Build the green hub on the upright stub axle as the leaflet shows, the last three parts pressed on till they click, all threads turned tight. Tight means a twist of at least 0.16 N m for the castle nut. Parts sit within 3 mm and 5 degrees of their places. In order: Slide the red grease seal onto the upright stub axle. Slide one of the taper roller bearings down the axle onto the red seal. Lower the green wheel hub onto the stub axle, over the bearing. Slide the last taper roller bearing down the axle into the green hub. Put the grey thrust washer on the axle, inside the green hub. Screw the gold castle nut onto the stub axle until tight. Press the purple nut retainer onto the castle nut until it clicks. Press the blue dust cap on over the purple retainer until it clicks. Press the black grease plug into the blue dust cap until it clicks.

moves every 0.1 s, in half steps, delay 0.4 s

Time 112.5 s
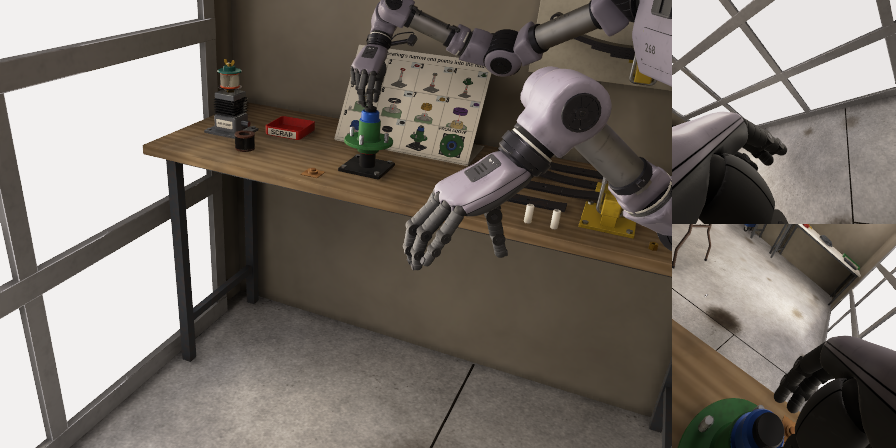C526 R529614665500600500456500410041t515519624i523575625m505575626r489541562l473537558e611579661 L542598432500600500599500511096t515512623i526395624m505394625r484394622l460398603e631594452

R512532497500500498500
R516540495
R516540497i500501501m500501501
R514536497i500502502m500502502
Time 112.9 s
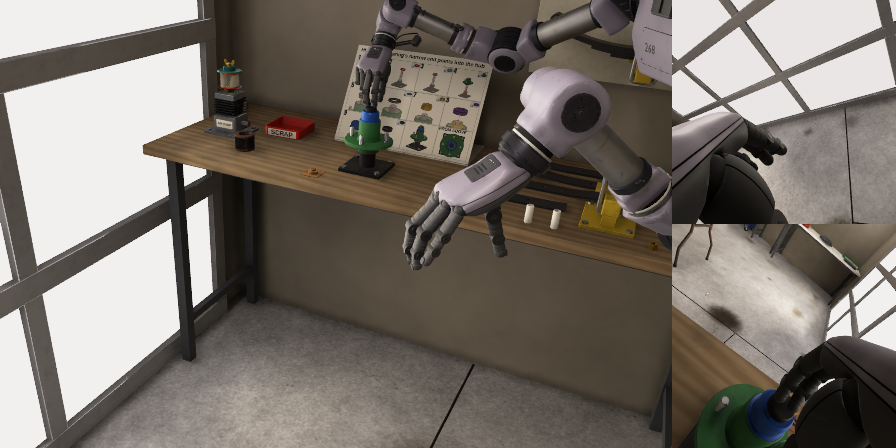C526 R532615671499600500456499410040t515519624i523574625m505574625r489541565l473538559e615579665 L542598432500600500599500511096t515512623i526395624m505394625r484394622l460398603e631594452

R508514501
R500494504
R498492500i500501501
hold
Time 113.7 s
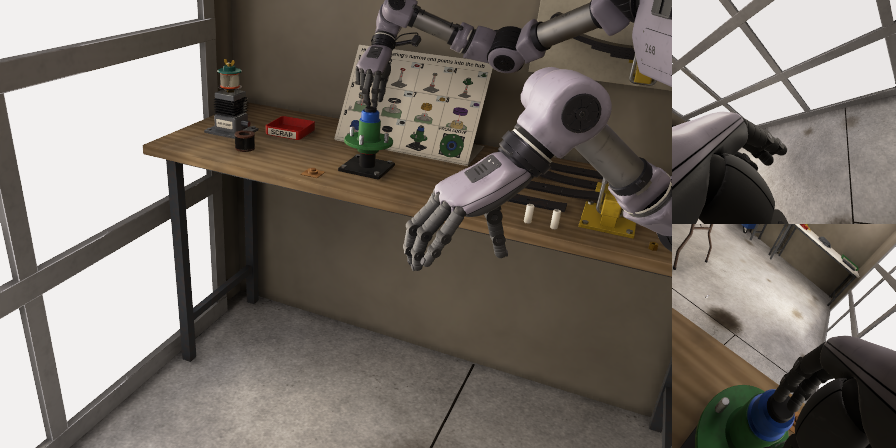C526 R532615671500600500456500410042t515519624i523576626m505576626r489541565l473538559e613578665 L542598432500600500599500511096t515512623i526395624m505394625r484394622l460398603e631595452

R500466496t500492500i501508500m500508500
R502446472t500490500i501510500m500510500
R504432446t500490500i501510500m500510500
R507434427
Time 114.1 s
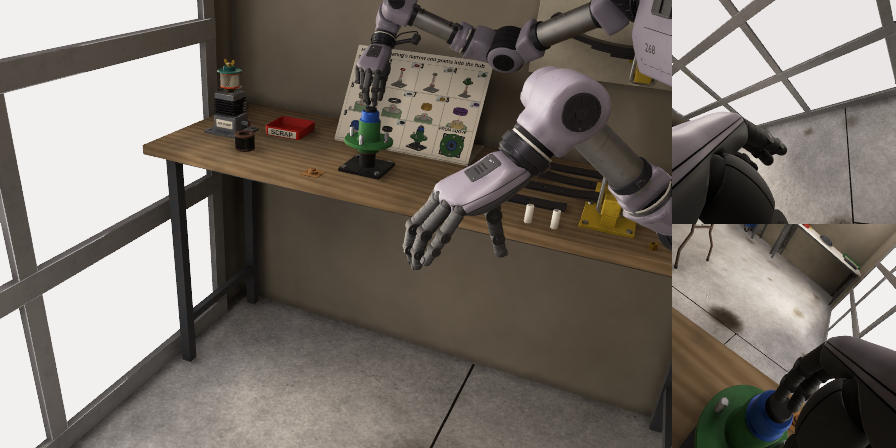C526 R532613671500600500456500410044t515517624i523576625m505576625r489541565l473538559e613578665 L542598432500600500599500511096t515512623i526395624m505394625r484394622l460398603e631594452

R507442421
R506460437
R503472460
R501486482
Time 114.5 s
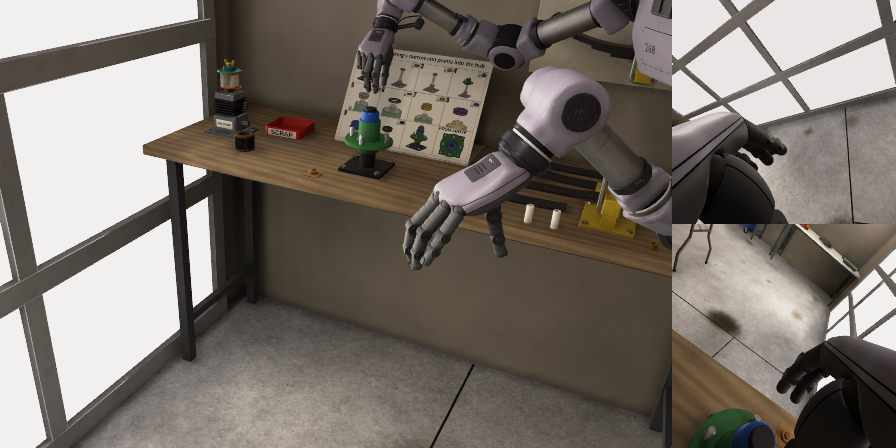C526 R533599661500600501456500410067t515506624i524588625m505588625r489541565l473538559e614577666 L542598432500600500599500511096t515512623i526395624m505394625r484394622l460398603e631594452

hold
hold
hold
hold
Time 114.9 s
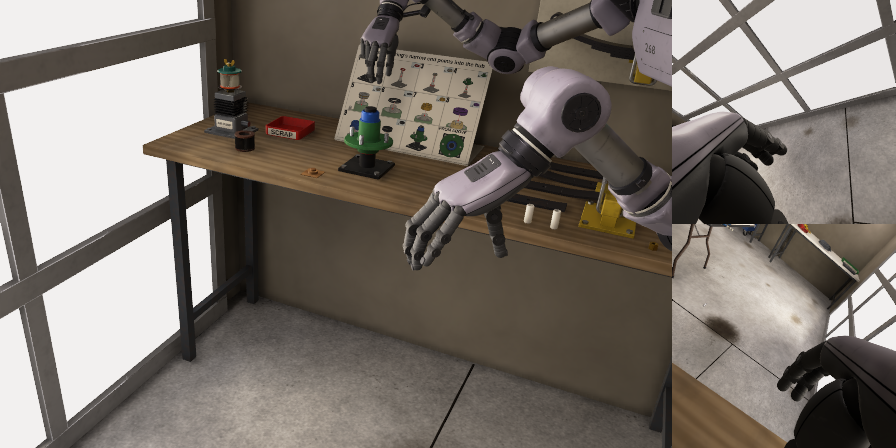C526 R533593651500600501456500410069t515505624i524589625m505589625r489541565l473538559e613579664 L542598432500600500599500511096t515512623i526395624m505394625r484394622l460398603e631594452

hold
hold
hold
hold
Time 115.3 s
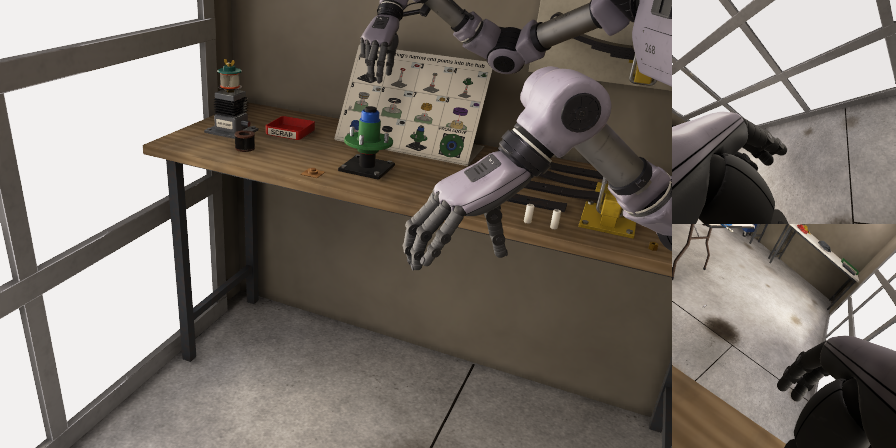C526 R533593651500600500456500410069t515505624i524589625m505589625r489541565l473538559e613579664 L542598432500600500599500511096t515512623i526395624m505394625r484394622l460398603e631594452

hold
hold
hold
hold
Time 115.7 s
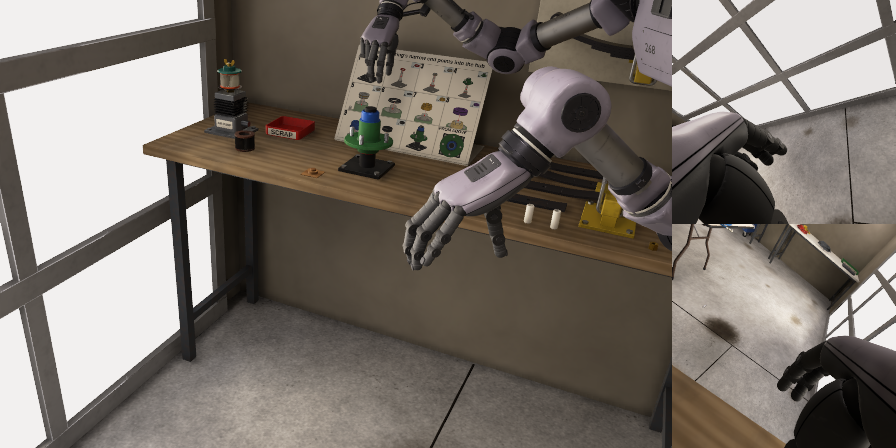C526 R533593651500600500456500410069t515505624i524589625m505589625r489541565l473538559e613579664 L542598432500600500599500511096t515512623i526395624m505394625r484394622l460398603e631594452

done
